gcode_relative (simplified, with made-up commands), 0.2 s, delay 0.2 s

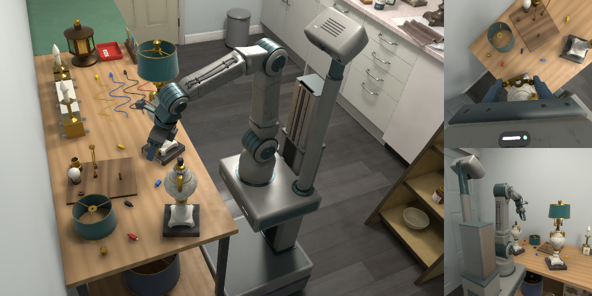R 484 33 357, 25 -19 -95, -62 -79 -1, 65. Base. Camera 708 940 1204, -34 -66 -67, -91 41 5

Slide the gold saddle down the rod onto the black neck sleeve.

G91 G1 X-19.0 Y13.5 Z2.5 A0.2 B0.2 C4.1 S61.5
